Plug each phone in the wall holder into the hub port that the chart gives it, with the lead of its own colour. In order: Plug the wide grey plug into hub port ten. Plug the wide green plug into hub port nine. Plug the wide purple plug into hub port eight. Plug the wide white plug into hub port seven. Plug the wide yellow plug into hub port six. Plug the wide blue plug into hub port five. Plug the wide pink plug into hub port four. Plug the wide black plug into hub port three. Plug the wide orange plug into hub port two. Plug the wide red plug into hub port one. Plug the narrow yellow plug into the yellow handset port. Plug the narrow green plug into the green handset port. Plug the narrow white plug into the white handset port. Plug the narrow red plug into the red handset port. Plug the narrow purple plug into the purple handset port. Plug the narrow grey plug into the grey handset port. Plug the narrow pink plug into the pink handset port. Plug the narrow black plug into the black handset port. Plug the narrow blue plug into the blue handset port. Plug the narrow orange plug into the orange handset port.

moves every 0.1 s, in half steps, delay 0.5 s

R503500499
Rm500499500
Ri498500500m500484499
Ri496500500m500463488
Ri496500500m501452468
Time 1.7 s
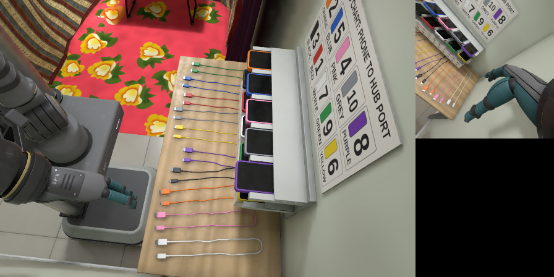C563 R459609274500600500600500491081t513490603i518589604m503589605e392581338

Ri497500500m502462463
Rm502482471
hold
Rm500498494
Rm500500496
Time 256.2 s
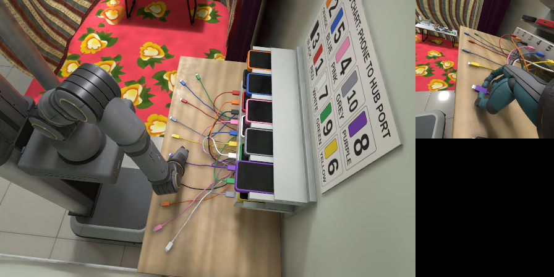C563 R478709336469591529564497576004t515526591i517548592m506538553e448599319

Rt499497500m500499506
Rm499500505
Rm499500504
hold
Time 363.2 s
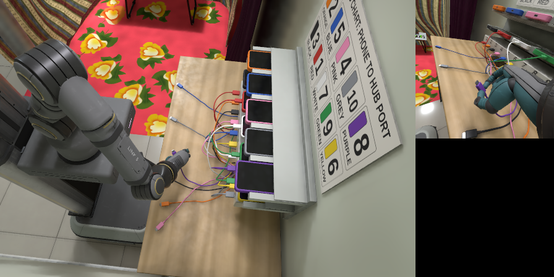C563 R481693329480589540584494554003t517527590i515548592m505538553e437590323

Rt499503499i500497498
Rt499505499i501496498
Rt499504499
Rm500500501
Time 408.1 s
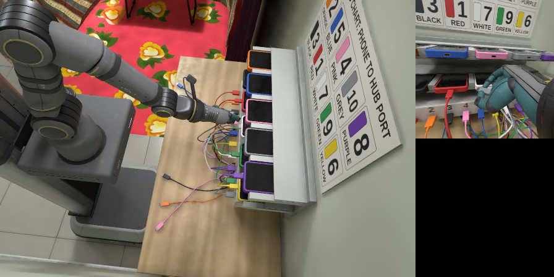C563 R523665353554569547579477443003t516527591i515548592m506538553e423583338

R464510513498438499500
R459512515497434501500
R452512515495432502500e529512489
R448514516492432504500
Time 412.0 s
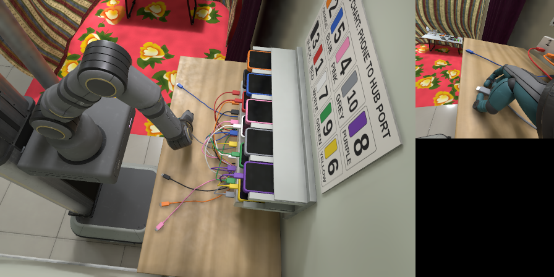C563 R480709373461587532561498580012t515522591i514555592m506537556e452599334

R501486498
R500480500
R501468492
R503456480
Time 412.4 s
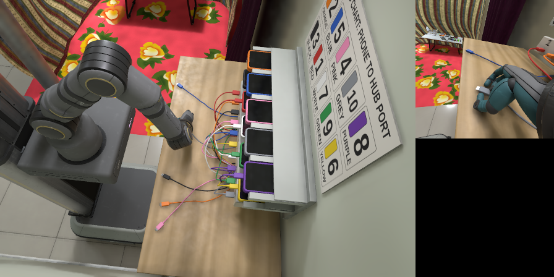C563 R480709373461587532561498580011t515523591i514556592m506537562e452599334

R507460473t500499501
R511482474
R512500483
hold
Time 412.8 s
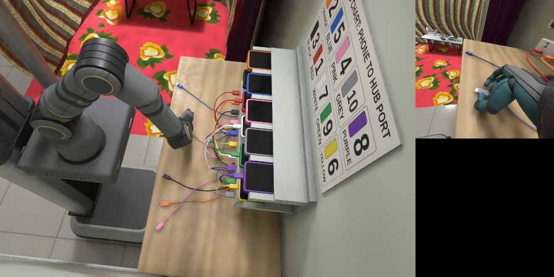C563 R480707373461587532561498579010t514523590i514556592m506536562e451598334

R503504497
R501502498
hold
hold
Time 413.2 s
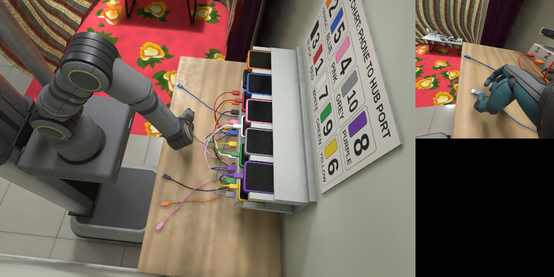C563 R481702369461587532561498580011t514523591i514556592m506536562e447595334

hold
R501508511500496500500
R497518520500492500500
R497530522500490500500
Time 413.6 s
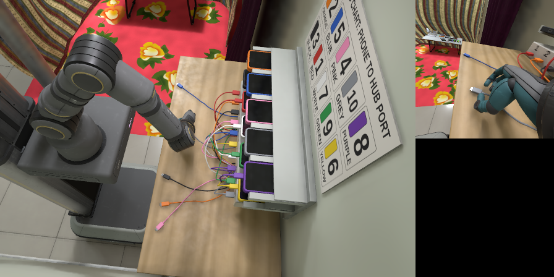C563 R481703368461587532561498580011t514523591i514556592m506536562e448596334

R497534516
R500532506
R501524503
R500514500
hold
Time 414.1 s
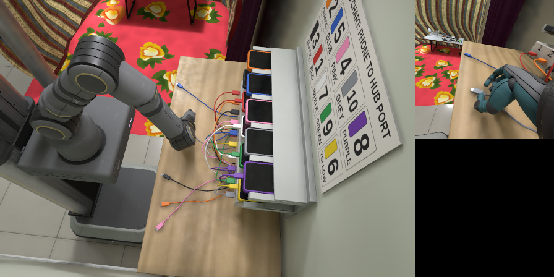C563 R481704370460587531558498581011t514523591i514556592m506536562e449597334

hold
hold
hold
Rt500505500i501495500
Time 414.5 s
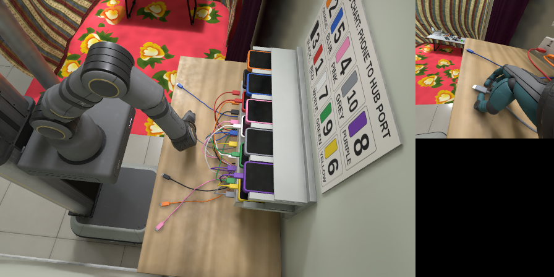C563 R481709372460586530557498582011t514522591i514556592m506536562e453600334

R500506500
R500502500
R500498500i500495500
R500492500i500495500
R500486500t499498500i500495500
R501480498t500500499i501497498
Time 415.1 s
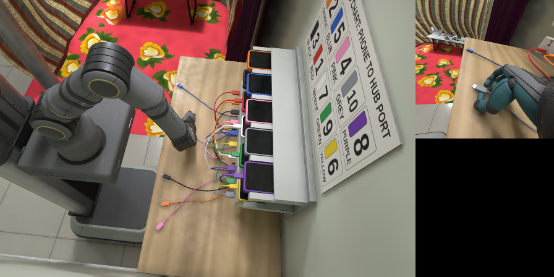C563 R481709372460587529557498582009t515524590i515554592m506536562e453600334

R501476498t500504498i501495497m500500498
R501474498i501497498m500500497
R500474500t500504499
R500480500m500500497
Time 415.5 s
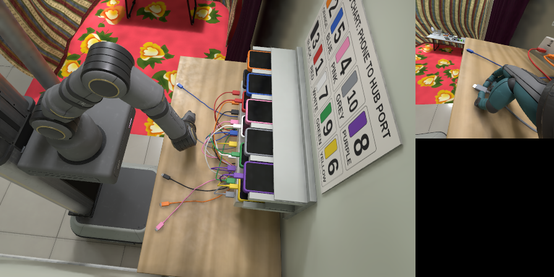C563 R481709372460587530557498582004t515527591i515549592m506536562e453600335

Rm500500497
hold
hold
Rm500501498
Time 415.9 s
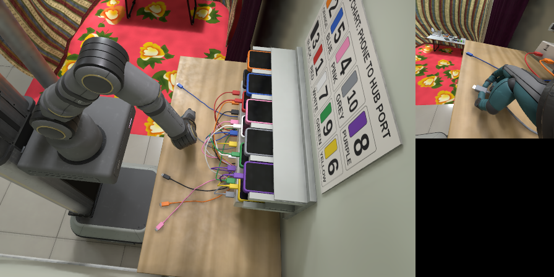C563 R481705372460587530557498582003t515526590i516548591m506536560e451598335

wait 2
R503478497
R508452494
R518420489506508500500
R531400485513516500500
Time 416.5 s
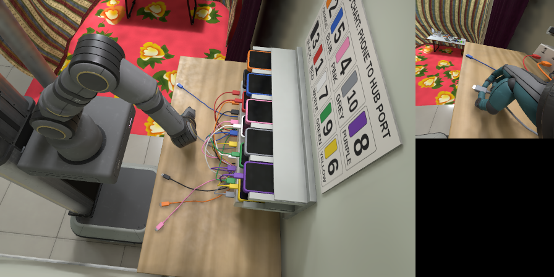C563 R481703372460587530557498582004t514526590i516548592m506537556e449596335

R546392476522528499500
R559392470528538497500t500504498i500496498
R571404467531548496500t501505498m500500499
R577418467534556493500t501506498i501495497m500500498
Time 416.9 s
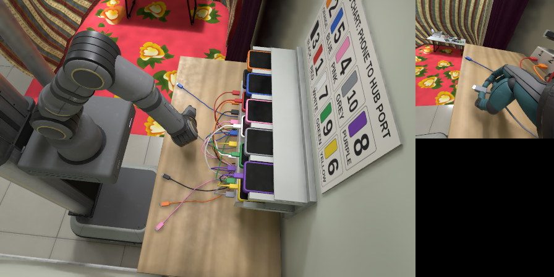C563 R482699372460587530557498582004t514526590i516548592m506537555e447595335

R577440467530562491500t501506498i501494497
R574456468527564490500t501507498i502493497
R567470470522568491500t501508497i502492496
R562478473518570491500
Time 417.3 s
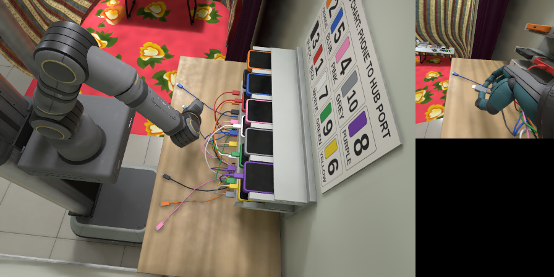C563 R490682368467583546569488571004t514526590i515548592m506537555e439589334

R557486475513570494500
R552490478508570496500
R547492480504570499500
R540492482503570503500
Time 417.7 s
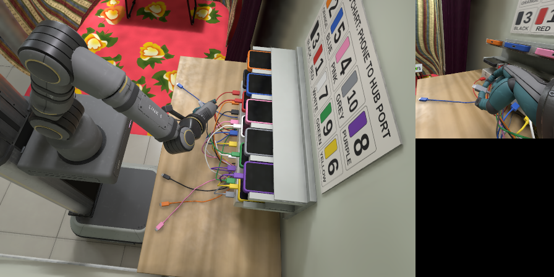C563 R503671364491574566588475540003t515527590i516548592m506537553e435587332

R533492484502566505500
R528492486502560507500
R524492487500556506500
R521492488499552508500
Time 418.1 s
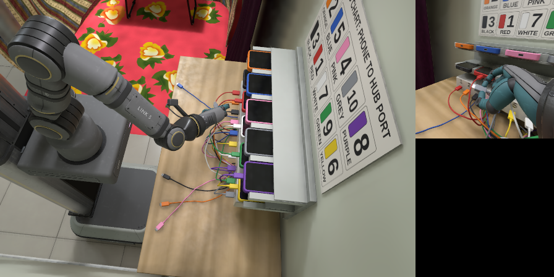C563 R513668360521569569595470501003t515527590i518548592m506537553e431586332

R517494489501548509500
R517492489502544507500
R515492488504542508500
R513490486504542508500t502507497i499493496m500501499
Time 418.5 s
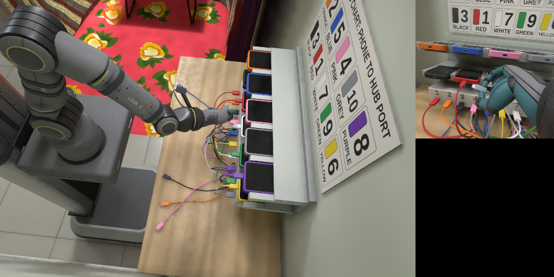C563 R520667356543568559590472466003t514527590i518547592m506537553e426584336

R512490485504542508500t502504498i499496497
R510490484503544510500t502503499i499497498m499500500
R508488482505546510500t501503499
R506488477507550511500m500499502
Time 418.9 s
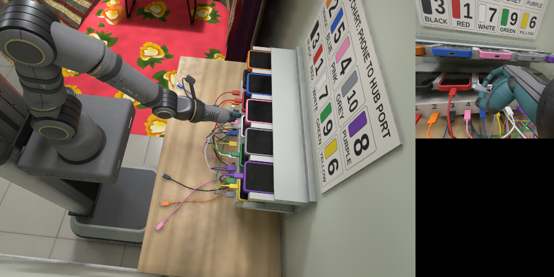C563 R523665354555570546578476443003t514527590i518547592m506537553e424583338

R504484470507556511500
R500482464509562511500
R493478458511566512500t499505498i500496498
R486474449514568513500i501495498m500500499
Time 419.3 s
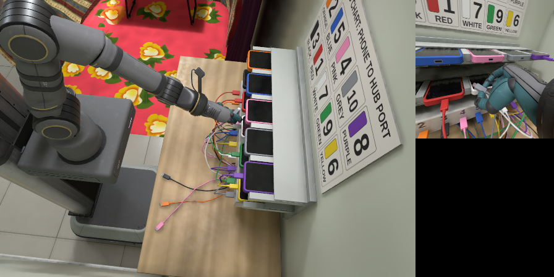C563 R525664351561572533563481425004t516527590i516548591m505538553e424583341

R475470437515570512500t500506497i501495497
R468466428516568510500t500507497i501494497m500501499
R464462416514558509500t501508497i501493496
R465460412511546506500
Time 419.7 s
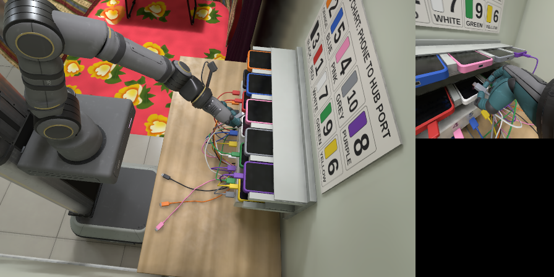C563 R526661346565574516537487408004t516526591i516548591m506537554e425583342

R485464421507528504500
R504474440t500506498i501494497m500500499
R514486465t500504498i501496498
Rt500503499m500499500
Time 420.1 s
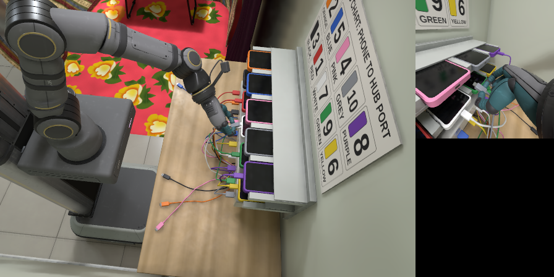C563 R522656335563577498500497400003t515527590i515548592m506538553e425584343

R504498493m500499501
Rm500500502
Ri500497498
hold
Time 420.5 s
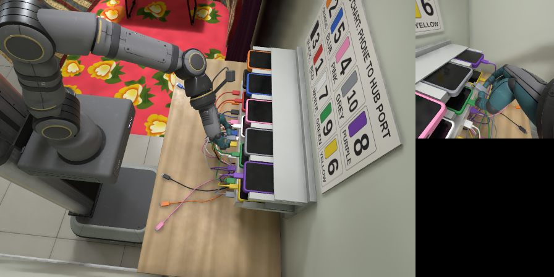C563 R519650323560579491484501401004t515527590i515548592m506538553e422583340

hold
R503500499502498507500
R504500499504496514500
R507502498504496520500
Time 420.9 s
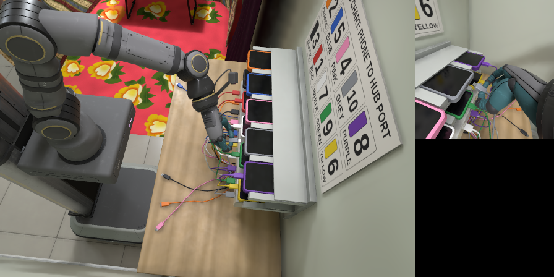C563 R520650322560579491484501401004t515526590i516548592m506537554e423583340

R507502498505496523500
R508502496505496523500
R509502499505494523500
R507502498505494523500
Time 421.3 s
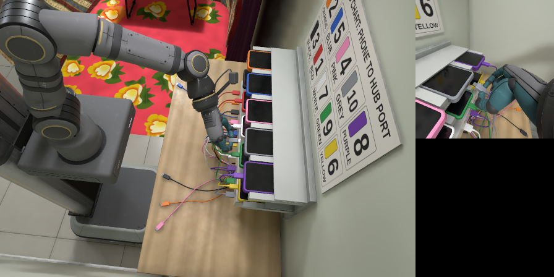C563 R520650322559580491485501401004t515526590i515548592m506538554e423583340

R507502498505494523500
R505500498503496516500
hold
hold
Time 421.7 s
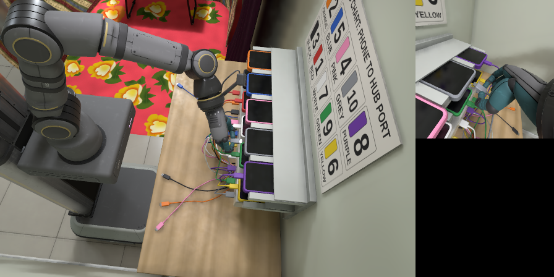C563 R521651322549587495487502401004t515526590i515548592m506538554e426584340

hold
hold
R503502499
R506502500
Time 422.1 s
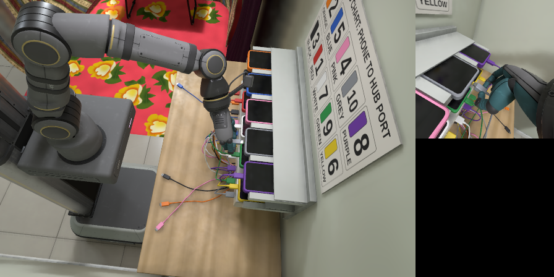C563 R521651322539592499489503401004t515526590i515548592m506538554e429585340

R508502501
R509500499
R509498499
R509496499t500504498i501496498
R510496497t500505498i501495498
R508496496m500500499
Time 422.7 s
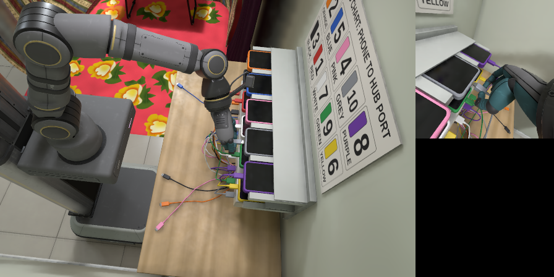C563 R522651322538592499490503401004t515526590i515548592m506538554e430585340

R508496496t501506498i501494497
R507496498t502507497i501493496
Ri502492496m500500499
hold
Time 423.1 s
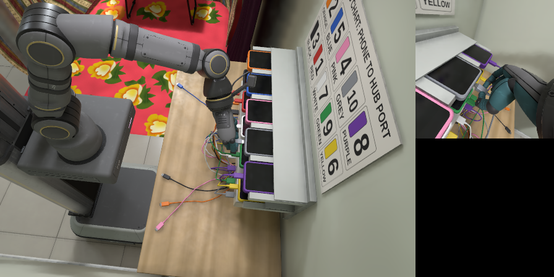C563 R523651322538592499490503401004t514527590i515548591m506538554e431585340

hold
R507498498t503512494i501488493
Rt504517491i502484489
R508496501
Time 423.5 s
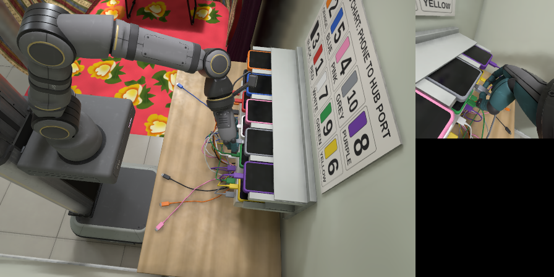C563 R523651322538592499490503401003t513527590i515548592m506538554e431586340

R510498501t505517491i502483489
hold
R510500497
R510500497
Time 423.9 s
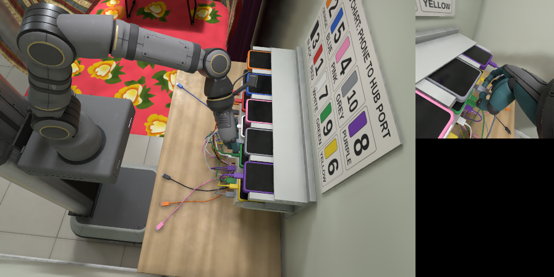C563 R523651322538592499489503401003t512527590i517548592m506538553e431586340

hold
R509500499
R509500499
hold
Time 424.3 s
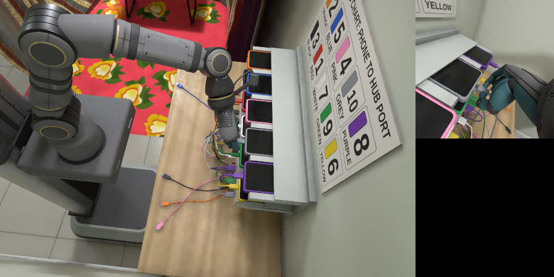C563 R524650322538592499490503401003t513527590i515548592m506538553e432586340

hold
R511500499t505519490i504483488
Rt505519489i504483487
R513500498
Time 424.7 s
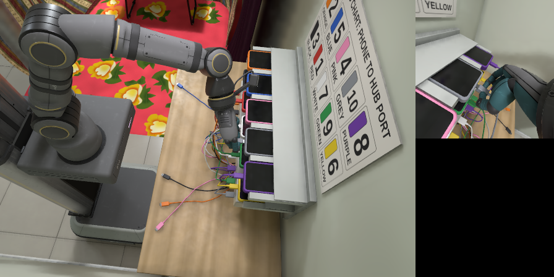C563 R524650322538592499490503401003t513527590i515548592m506538553e432586340

R514500496
R516500497
R516500497
R516498497
hold
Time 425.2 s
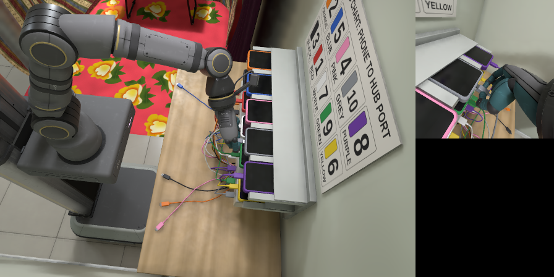C563 R524650322538592498489503401003t513528590i515548592m506538553e432586340

hold
hold
R511500498t505518490i504483488
R510498497
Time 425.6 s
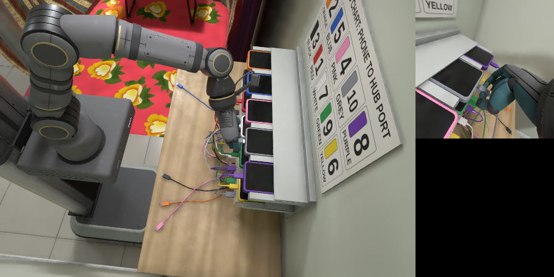C563 R524650322538592498489503401002t513528590i515548592m506538553e433586340

R508498496
R508496494
Rt505517491i504483489
R508496494
hold
R508498494
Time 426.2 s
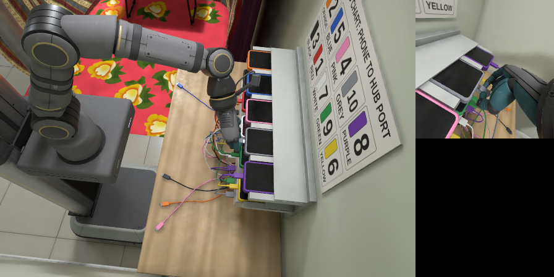C563 R525650322538592498489503401002t512528590i515548592m506538553e433586340

hold
hold
hold
hold
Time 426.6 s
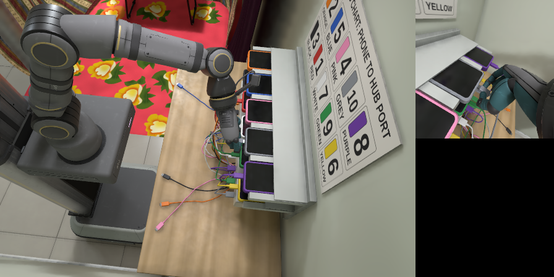C563 R525650322538592498489503401002t512528590i515548592m506538553e433586340

R508496494t505518490i504483487
hold
R511496493
R512496496
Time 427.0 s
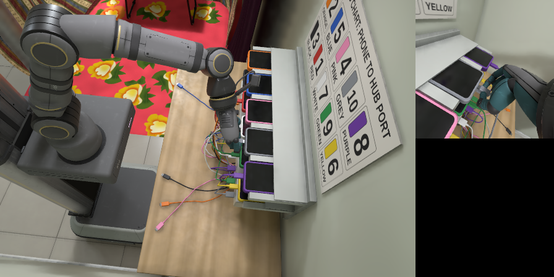C563 R525650322538592498489503401002t512528590i515547592m506538553e432586340

R513496498
R513496500
R513498500
R513498498
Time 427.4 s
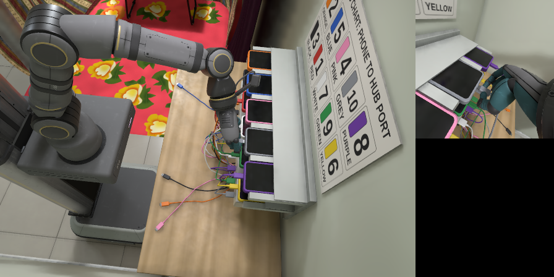C563 R525650321538592498490503401002t511528590i515547592m506538553e432586340

hold
Rt510517491
hold
hold
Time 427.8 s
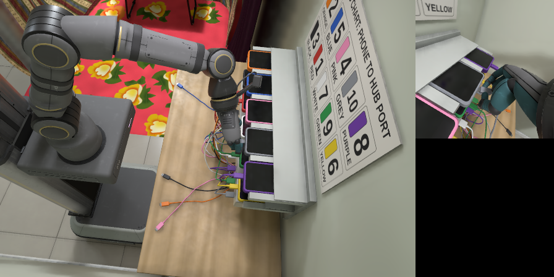C563 R525650321538592499489503401000t509529589i516547591m506538553e433586340

R510498501500504500500t510515493i503485490
R508498503500508500500t510514494i503487491
R507498504500512500500t510512494i502488492
R507498504500514500500t510512495i502488493
R507498504500514500500t510511495i502489493
R507498504500514500500t509511496
